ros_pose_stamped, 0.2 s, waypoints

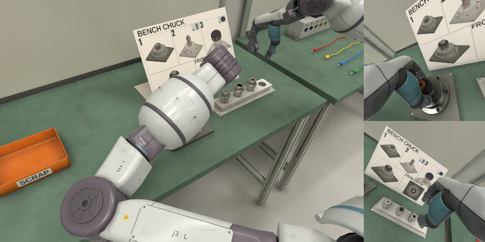R 775 -68 211, 0 0 -100, 98 20 0, 45, tips 21 25 153, 30 91 155, 6 91 154. L 712 255 83, 0 0 -100, -79 -62 -1, 49, tips 21 -22 153, 30 -92 155, 5 -91 154. Camera 111 528 669, 66 -30 -69, -39 -92 3
right_pose: {position: {x: 0.7754, y: -0.0679, z: 0.2110}, orientation: {x: -0.632, y: -0.775, z: 0.001, w: 0.001}}
right_gripper: {position: 0.0449}
right_thumb: {thumb_x: 0.0211, thumb_y: 0.0254, thumb_z: 0.1533}
right_index: {index_x: 0.0297, index_y: 0.0906, index_z: 0.1548}
right_middle: {middle_x: 0.0059, middle_y: 0.0907, middle_z: 0.1542}
left_pose: {position: {x: 0.7119, y: 0.2551, z: 0.0830}, orientation: {x: -0.899, y: 0.437, z: -0.001, w: 0.003}}
left_gripper: {position: 0.0487}
left_thumb: {thumb_x: 0.0213, thumb_y: -0.0224, thumb_z: 0.1529}
left_index: {index_x: 0.0299, index_y: -0.0923, index_z: 0.1549}
left_middle: {middle_x: 0.0046, middle_y: -0.0906, middle_z: 0.1542}

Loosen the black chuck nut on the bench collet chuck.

right_pose: {position: {x: 0.7747, y: -0.0686, z: 0.2115}, orientation: {x: -0.635, y: -0.773, z: 0.004, w: 0.001}}
right_gripper: {position: 0.0444}
right_thumb: {thumb_x: 0.0214, thumb_y: 0.0250, thumb_z: 0.1535}
right_index: {index_x: 0.0297, index_y: 0.0909, index_z: 0.1549}
right_middle: {middle_x: 0.0059, middle_y: 0.0910, middle_z: 0.1545}
left_pose: {position: {x: 0.7108, y: 0.2518, z: 0.0840}, orientation: {x: -0.979, y: 0.205, z: 0.000, w: -0.001}}
left_gripper: {position: 0.0340}
left_thumb: {thumb_x: 0.0242, thumb_y: -0.0508, thumb_z: 0.1468}
left_index: {index_x: 0.0287, index_y: -0.0702, index_z: 0.1499}
left_middle: {middle_x: 0.0059, middle_y: -0.0802, middle_z: 0.1511}
